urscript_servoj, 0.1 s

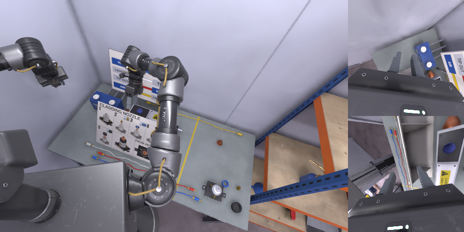R joints 109 18 -122 75 -71 53 -97, 535 -174 316, -41 26 -87, 78 -40 -48, 57. L joints 113 14 -106 84 -84 -1 4, 648 173 385, 38 18 -91, 44 -90 0, 27. Torso joints 889. Base. Camera -24 -244 1063, 52 -17 -84, -17 -98 9
servoj([1.9094, 0.3218, -2.1307, 1.3121, -1.2390, 0.9291, -1.6903]) # right
rq_move(123) # right
servoj([1.9748, 0.2360, -1.8574, 1.4589, -1.4620, -0.0227, 0.0726]) # left
rq_move(193) # left
set_torso([0.889])
set_base([0.000, 0.000, 0.0000])

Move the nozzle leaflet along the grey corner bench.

servoj([1.8963, 0.3047, -2.1739, 1.3004, -1.2149, 0.9522, -1.6681]) # right
servoj([1.9758, 0.2375, -1.8564, 1.4630, -1.4631, -0.0225, 0.0750]) # left
set_base([0.000, 0.000, 0.0004])
